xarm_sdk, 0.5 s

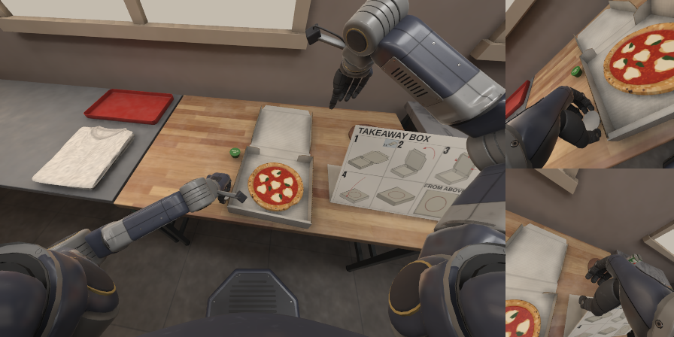R 574 -240 344, 0 0 -100, 86 -51 0, 36, tips 15 22 124, 21 72 126, 4 72 125, -13 73 121, -28 75 109. L 421 103 50, 0 0 -100, -99 14 0, 38, tips 15 -19 124, 21 -71 126, 4 -72 125, -12 -66 122, -27 -68 109. Base. Head 0 54. Camera 107 0 647, 59 0 -81, 0 -100 0
right.set_servo_cartesian([573.7, -240.0, 343.8, 179.9, -0.3, 59.2])
right.set_gripper_position(315)
right.move_thumb(15.4, 21.7, 124.0)
right.move_index(20.9, 72.2, 125.5)
right.move_middle(3.8, 72.5, 125.2)
right.move_ring(-12.9, 73.3, 121.3)
right.move_little(-27.6, 74.9, 109.2)
left.set_servo_cartesian([420.6, 103.1, 50.4, 180.0, -0.1, -98.2])
left.set_gripper_position(334)
left.move_thumb(15.3, -18.9, 124.3)
left.move_index(21.4, -71.0, 125.6)
left.move_middle(4.3, -72.2, 125.5)
left.move_ring(-12.1, -66.1, 121.7)
left.move_little(-27.3, -67.9, 109.4)
base.move(0.0, 0.0, 0.0)
head.move(0.1, 53.9)

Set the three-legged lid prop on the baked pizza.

right.set_servo_cartesian([573.7, -239.8, 343.8, 179.9, -0.3, 59.2])
right.set_gripper_position(317)
right.move_thumb(15.5, 21.4, 124.0)
right.move_index(20.9, 72.1, 125.2)
right.move_middle(3.9, 72.6, 125.2)
right.move_ring(-12.9, 73.2, 121.3)
right.move_little(-27.6, 74.7, 109.2)
left.set_servo_cartesian([433.4, 65.3, 106.5, 179.9, 0.0, -98.2])
left.set_gripper_position(206)
left.move_thumb(15.2, -22.9, 123.8)
left.move_index(21.3, -69.3, 125.4)
left.move_middle(4.4, -70.3, 125.5)
left.move_little(-27.3, -68.2, 109.3)
